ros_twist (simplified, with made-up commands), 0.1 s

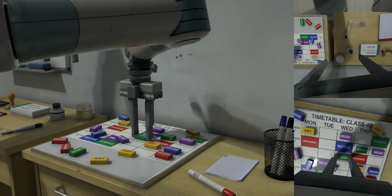R 647 -275 777, 0 0 -100, -14 -99 0, 44. L 724 107 993, 0 0 -100, 0 100 0, 128. Base. Camera -201 -762 1107, 86 47 -22, 48 -88 -3

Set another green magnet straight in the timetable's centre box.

right_twist: {linear: {x: 0.000, y: 0.000, z: 0.000}, angular: {x: 0.00, y: 0.00, z: 0.00}}
right_gripper: {position: 0.059}
left_twist: {linear: {x: 0.000, y: 0.000, z: 0.000}, angular: {x: 0.00, y: 0.00, z: 0.00}}
left_gripper: {position: 0.128}
cmd_vel: {linear: {x: 0.000, y: 0.000}, angular: {z: 0.00}}
